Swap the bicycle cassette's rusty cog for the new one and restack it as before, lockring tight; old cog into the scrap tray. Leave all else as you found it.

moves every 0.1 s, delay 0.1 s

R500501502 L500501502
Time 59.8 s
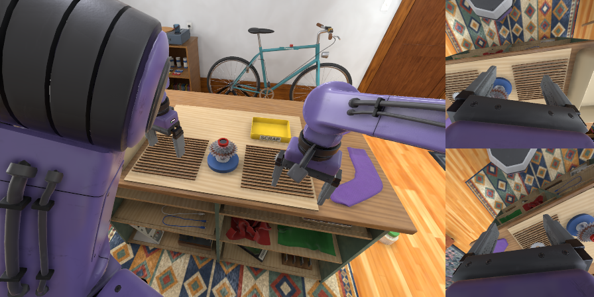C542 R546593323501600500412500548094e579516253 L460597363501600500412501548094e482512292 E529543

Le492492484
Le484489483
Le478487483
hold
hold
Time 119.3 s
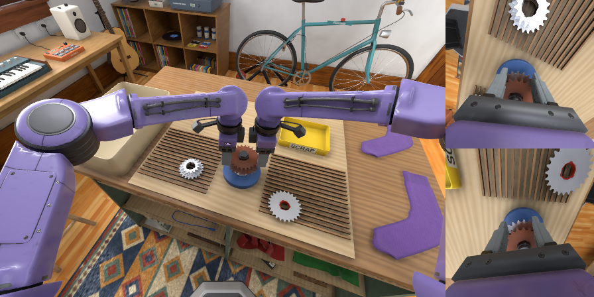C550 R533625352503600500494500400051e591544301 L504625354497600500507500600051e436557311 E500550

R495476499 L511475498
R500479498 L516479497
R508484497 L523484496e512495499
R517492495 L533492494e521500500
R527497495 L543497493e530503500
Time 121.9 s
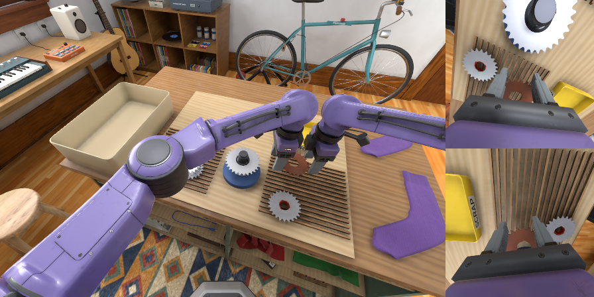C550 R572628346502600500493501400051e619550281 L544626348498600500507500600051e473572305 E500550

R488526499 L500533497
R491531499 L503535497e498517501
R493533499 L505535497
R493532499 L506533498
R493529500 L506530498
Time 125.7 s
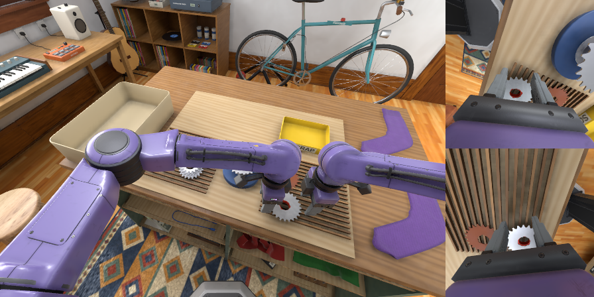C550 R566639318500600500494500400050e628558269 L534639320500600500507500600050e451575313 E500550

R499509500 L501508500
R500509500 L500508500
R500509500 L500509500
R500508500 L500509500
R500508500 L500509500
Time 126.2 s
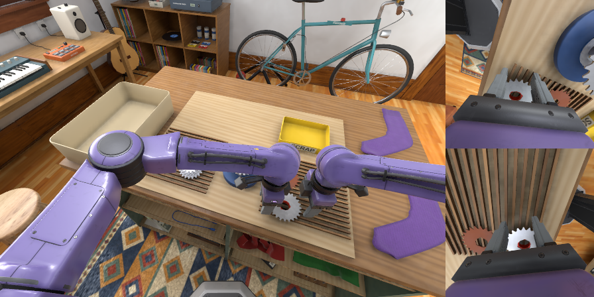C550 R566642318500600500494500400050e628558270 L534642320500600500507500600050e452576313 E500550

R500507500 L501507500e501503500
R499506500 L501505500e501504499
R497504500e499500503 L503503500
R494502500e498497505 L505502500
R493503500e498500504 L506503500
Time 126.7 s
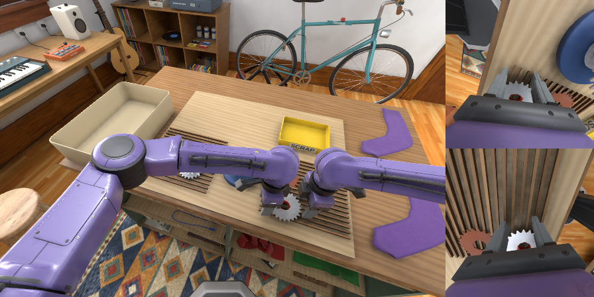C550 R565645318500600500494500400050e627559271 L535645320500600500507500600050e452579312 E500550

R494501501e496495504 L506501500
R495501501e497495503 L506501500
R494501500e498497503 L506500499
Re498496502
R494501500 L507500499
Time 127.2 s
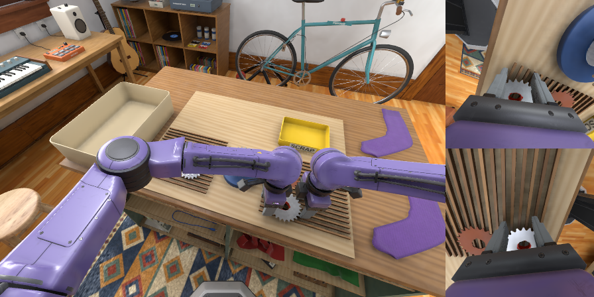C550 R564645318501600500494500400050e626558274 L536645320499600500507500600050e454579312 E500550

R494501500
hold
hold
hold
R494500499500501503500 L506499498
R494496499 L506495498
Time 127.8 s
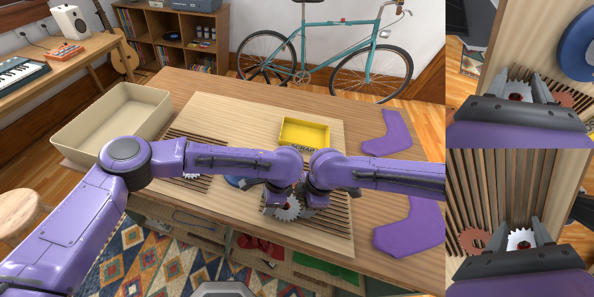C550 R564645318502600500493500400050e626557274 L536645320498600500507500600050e455579312 E500550

R494489499 L506489498
R494479499 L506479498
R493471499 L506471497
R493464499e504491487 L506463498
R494461500e503492488 L506460498
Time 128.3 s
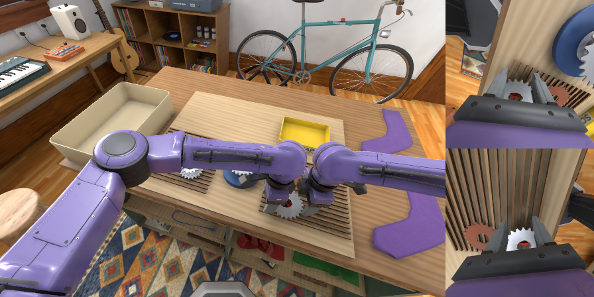C550 R564638318502600500493501400050e626556272 L536638320498600501507500600051e454575312 E500550

R494459500e503490487 L506458498
R493460500e501490490 L506458499
R490463503e498487495 L503462501
R487468507 L499467505
R481477514 L493477512
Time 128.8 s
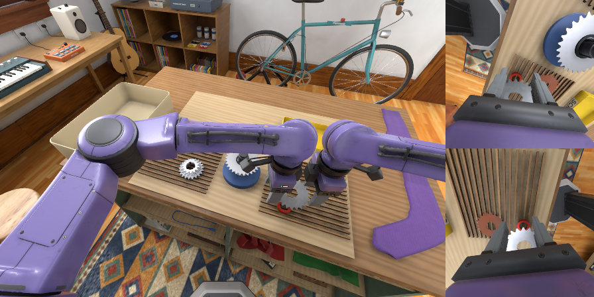C550 R563622319502600500493501400051e627552268 L535622321497600501507499600051e453566312 E500550

R474486521 L486485519e484496502
R467493529 L479492527e478502503
R462497534 L474497532e474504503
R458499538 L470499536e475505503
R457499539 L469500537
